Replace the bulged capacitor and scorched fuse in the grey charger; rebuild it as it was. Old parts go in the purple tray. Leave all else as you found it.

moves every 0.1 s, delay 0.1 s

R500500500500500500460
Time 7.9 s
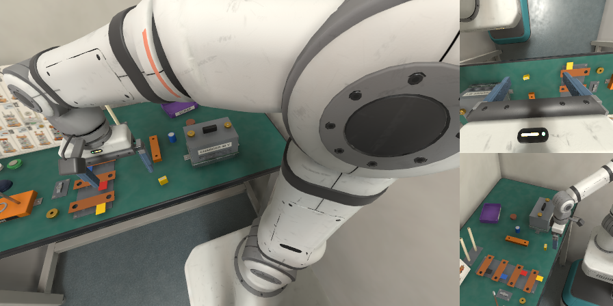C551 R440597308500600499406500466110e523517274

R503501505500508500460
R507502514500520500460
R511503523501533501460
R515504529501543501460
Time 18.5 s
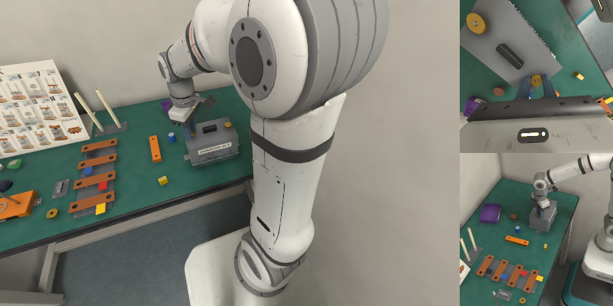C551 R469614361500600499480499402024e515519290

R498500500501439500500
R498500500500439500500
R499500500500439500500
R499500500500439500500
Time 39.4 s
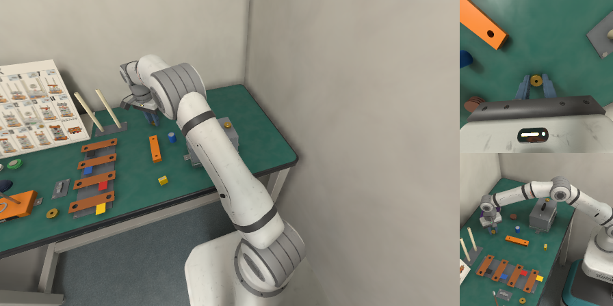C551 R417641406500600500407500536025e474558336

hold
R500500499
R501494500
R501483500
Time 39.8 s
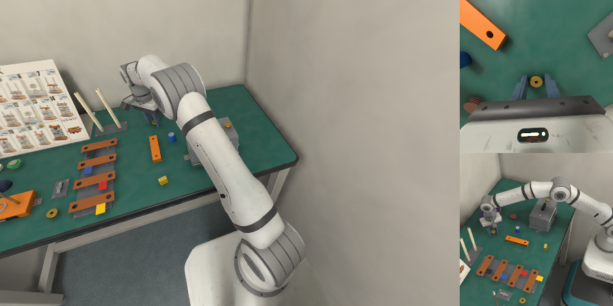C551 R418641405500600500407500536035e474557336

R503474499500502500500
R515468493500513500500
R530469488500525501500
R542474483500533501500
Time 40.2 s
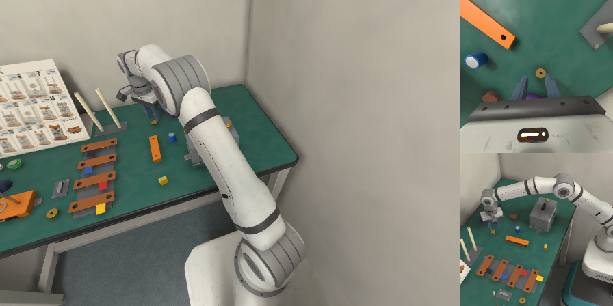C551 R422630404500600500412500548035e477553333

R547480481500537500500
R548483480500538500500
R548483481499539500500
R548483481499539500500
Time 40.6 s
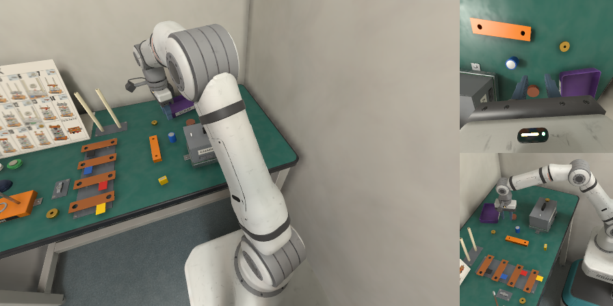C551 R442622396499600501450499587035e490537323

R548483480500539500500
R548482480500539500500
R548483480499539500500
R547484481499539499500
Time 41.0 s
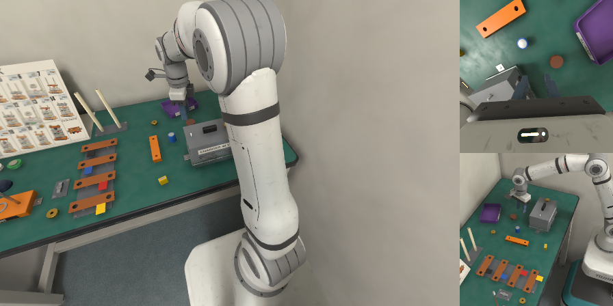C551 R462614387499600501506499600035e503527311

R548483481500539499500
R548482480500539500500
R548483480500538500500
R548484481499538500500
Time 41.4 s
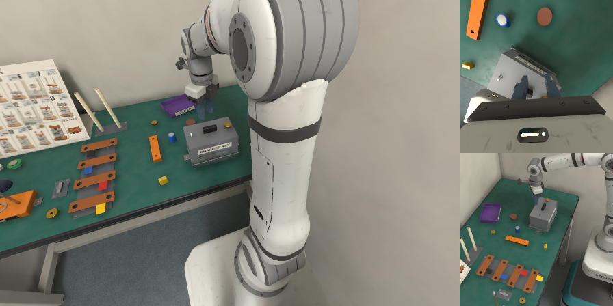C551 R483607378499600501560500580035e515520298

R545488482499537499500
R531503487500526499500
R515516494500513499500
R505515499
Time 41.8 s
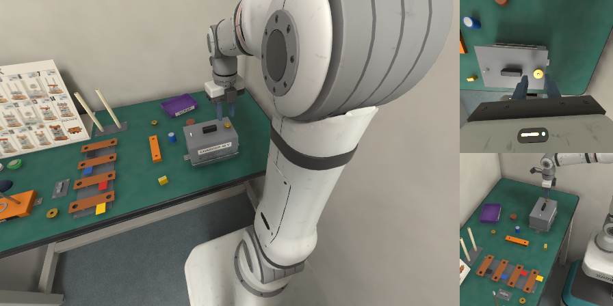C551 R498606372500600500589500546035e521518287

R502505500500501500500
hold
hold
hold
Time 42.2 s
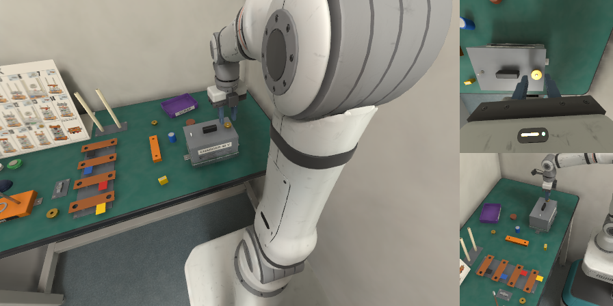C551 R499608372500600500590500544035e521518287

hold
R500507500
R500513501
R500515501
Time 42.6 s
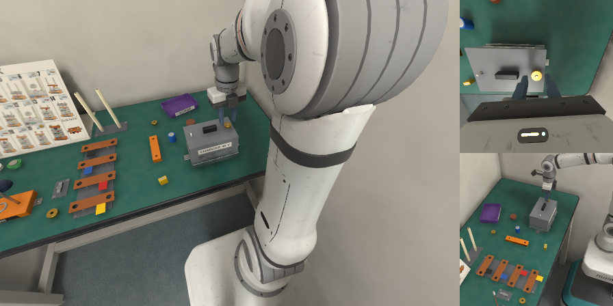C551 R499610372500600500590500544035e521518288

R500513500499500500465
R500508500
R500503500500500500500
hold
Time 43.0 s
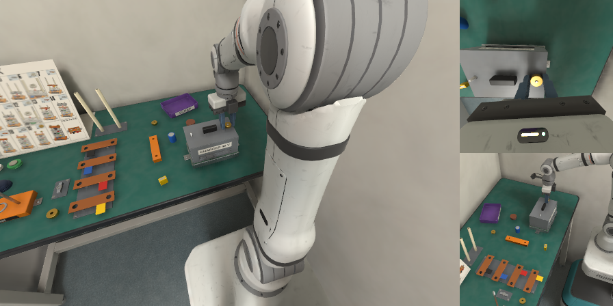C551 R499615372500600499590500544025e521518290

R500500500500496500500
R500500500500475500500
R500500500500452499500
R500500500500442499500
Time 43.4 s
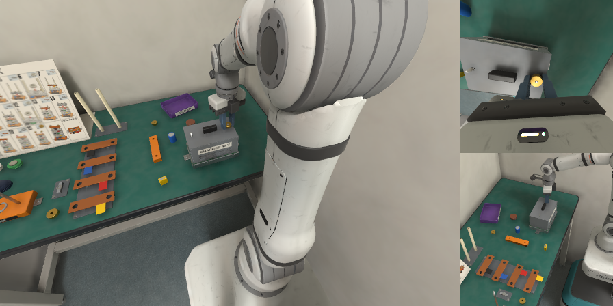C551 R499615372500600500576500564024e521518290

R500500500500440500500
R501500500500439500500
R501500501500439499500
R501500501500439499500
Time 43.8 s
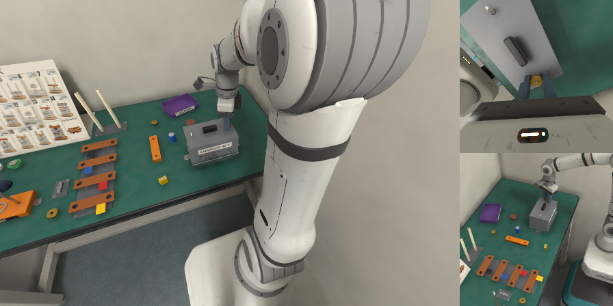C551 R499615372500600500498500600024e521518290

R501500501500439500500
R501500502500440500500
R501500502500440499500
R500500502500439499500
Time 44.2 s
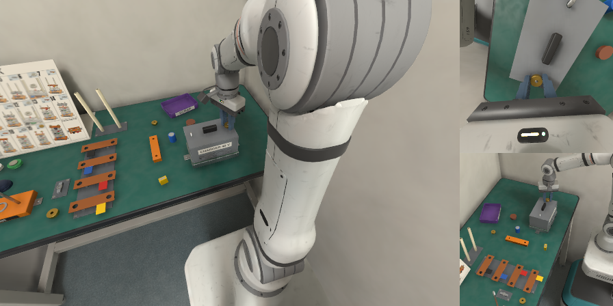C551 R499615372500600500421500561024e521518290

R500500502500439499500
R500500502501440500500
R499500502501440500500
R499500502500439500500
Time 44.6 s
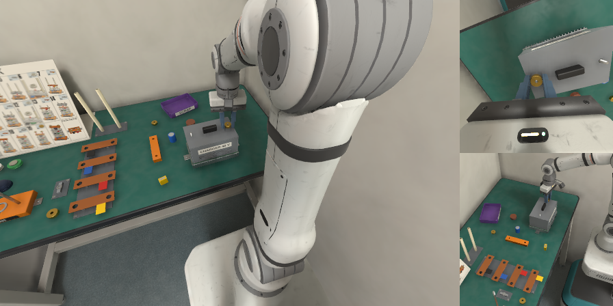C551 R500615371500600500403500476024e521518290

R499500502500439500500
R498500502501439500500
R498500502501440500500
R498500502501440500500
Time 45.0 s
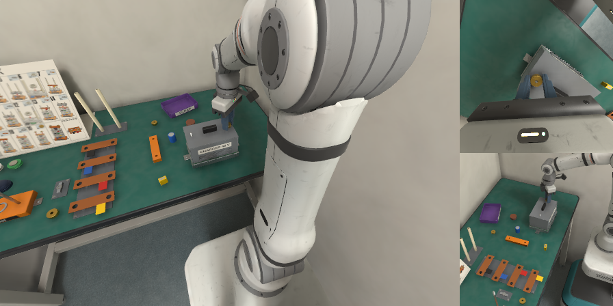C551 R500615372500600499458499409024e520518290

R498500501500439500500
R498500501500439500500
R498500501500439500500
R498500500500439500500
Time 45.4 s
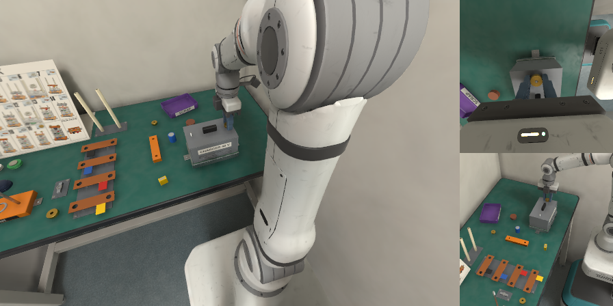C551 R500615372500600499545499411024e521518290

R498500500500439500500
R498500500500440500500
R499500500500448500510
R499500500500489500507
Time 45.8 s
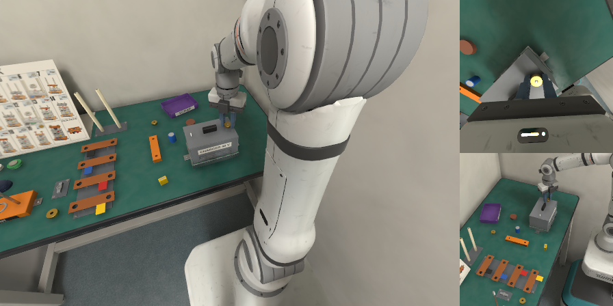C551 R500615372500600499598500478024e521518290

R499500499500534500500
R499500499500556500500
R500499500500560500500
R500499500500561500500
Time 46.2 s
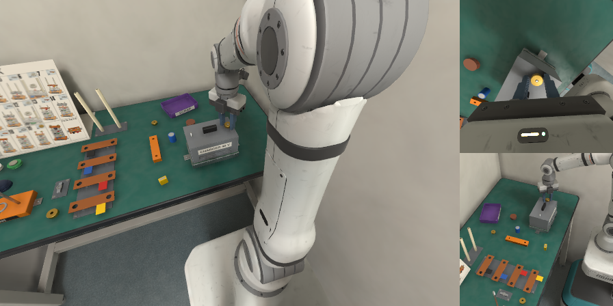C551 R499615372500600499577500437031e521518290

R500500500500561500500
R500500500501560500500
R500500500500560500500
R500500500500561501500
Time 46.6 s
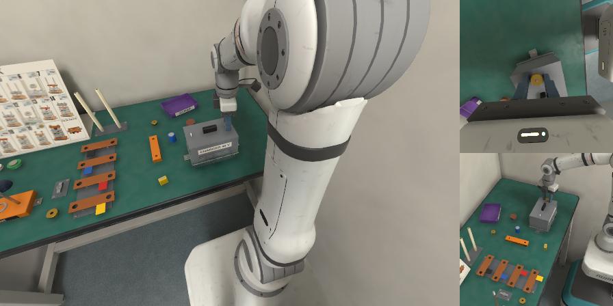C551 R499614372500600500499500400031e521518290

R500500500500561501500
R500500500500561500500
R500500500500560500500
R500500500500560500500
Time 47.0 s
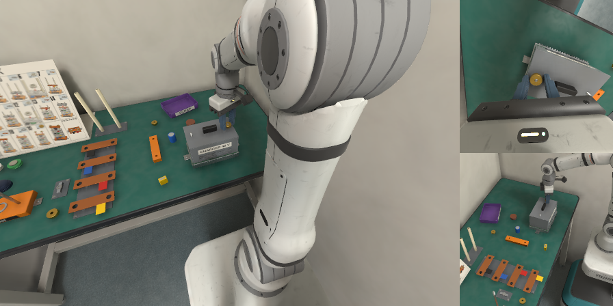C551 R499615372500600500421500439031e521518290

R500499500500561500500
R500499500500561501500
R500500500500560501500
R501500500500560500500
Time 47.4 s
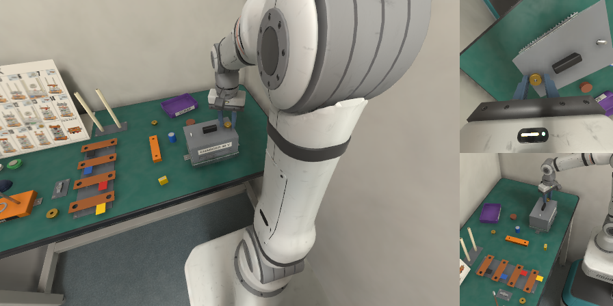C551 R499614372500600500403500524031e521518290

R500500500500561500500
R500500500501561500500
R500500500501560500500
R500500500500560501500
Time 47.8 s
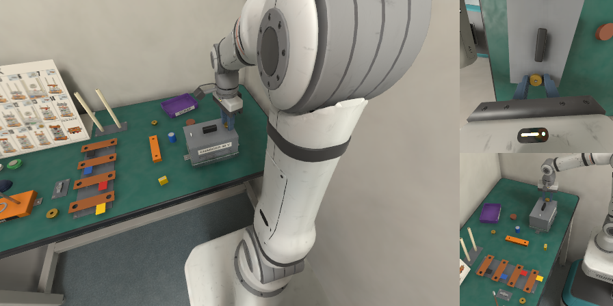C551 R499614372500600500458500591031e521518290

R500500500500561501500
R500500500500561500500
R500500500500560500500
R500500500500560500500
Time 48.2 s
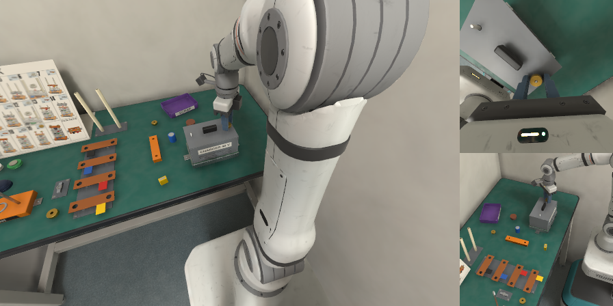C551 R499615372501600500545500590031e521518290

R500499500501557500500
R500499500501536500500
R500500500500513500500
hold
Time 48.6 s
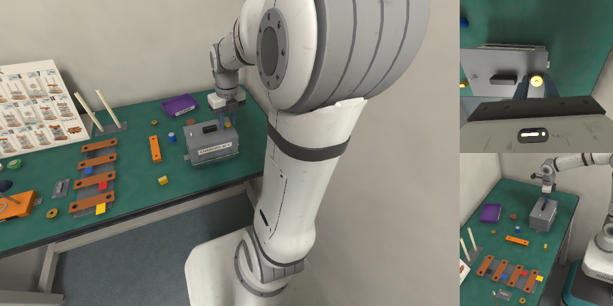C551 R499614372501600500590499544031e521518290

R500500500
R500500499500496500469
R501500500500475500500
R500500500500452500500
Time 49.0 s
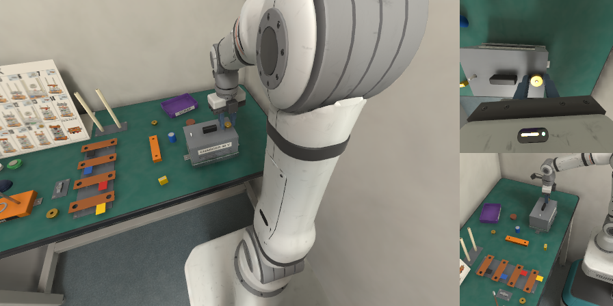C551 R499615372501600500587499549026e521518290

R500499500500442500500
R500499500500440500500
R500499500500439500500
R500499501500439499500
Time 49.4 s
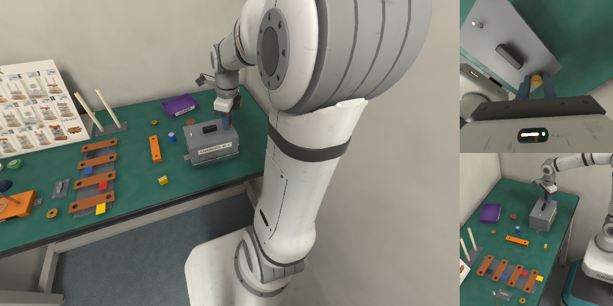C551 R499615372500600500520500598024e521518290

R500499501500439499500
R500499501500439500500
R500499501500440500500
R500499501500440499500
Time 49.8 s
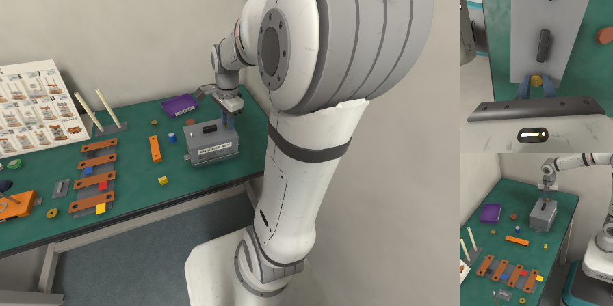C551 R499615372500600500436500577024e521518290

R500499502500439499500
R500499502500439499500
R500499502500440499500
R499499502500440499500
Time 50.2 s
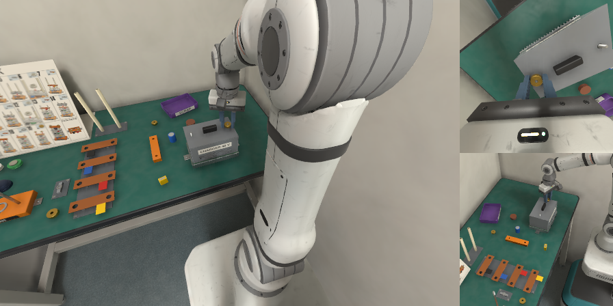C551 R500614372500600500400500498024e521518290

R499499502501439500500
R499499502501439500500
R499499502501439500500
R499499501500439500500
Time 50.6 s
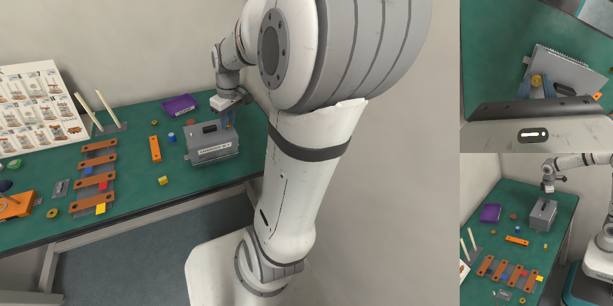C551 R500614372500600500439499421024e521518290

R499499501500440500500
R498499501500440500500
R498499501500439500500
R498499501500439500500
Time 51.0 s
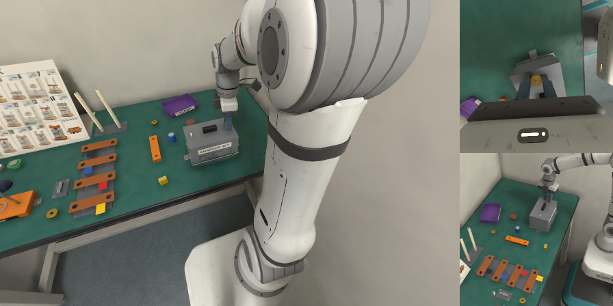C551 R500614372500600499524499403024e521518290

R499499501500439500500
R499499500500439500500
R499499500500440499500
R499499500500448499510
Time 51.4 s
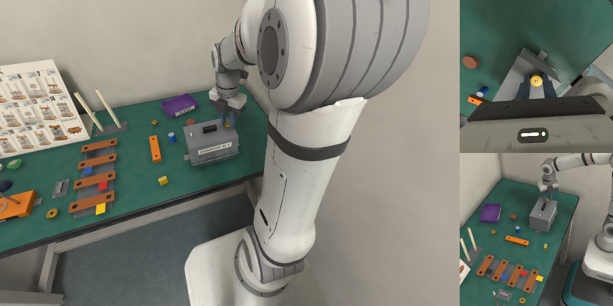C551 R500614372500600499591500458024e521518290

R499500500500489500507
R499500500500534500500
R500500500500556500500
R500500500500560500500
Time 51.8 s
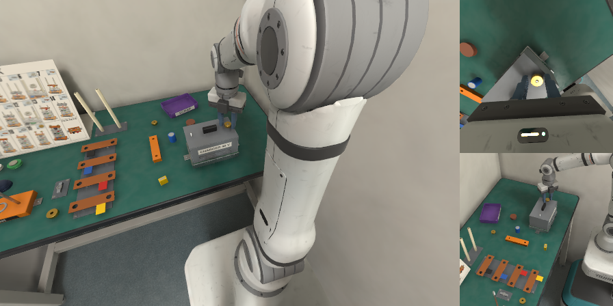C551 R499614372500600499589500455031e521518290

R500500500500561500500
R500500500500561500500
R500499500500560500500
R500499500501560500500
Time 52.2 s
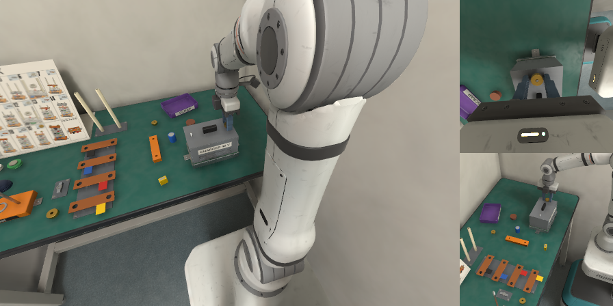C551 R499614372500600499521499402031e521518290

R500500500501561500500
R500500499500561501500
R500500500500561501500
R501500500500560500500
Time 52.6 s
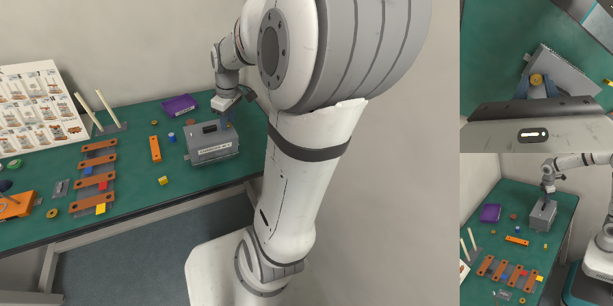C551 R499614372500600500436500423031e521518290

R500500500500560500500
R500500500500560501500
R500500500500561501500
R500500500500561500500
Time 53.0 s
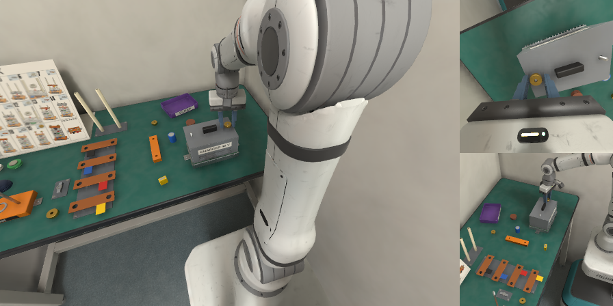C551 R499614372500600500400500501031e521518290

R500499500500560500500
R500499500500560500500
R500500500501561501500
R500500500501561501500
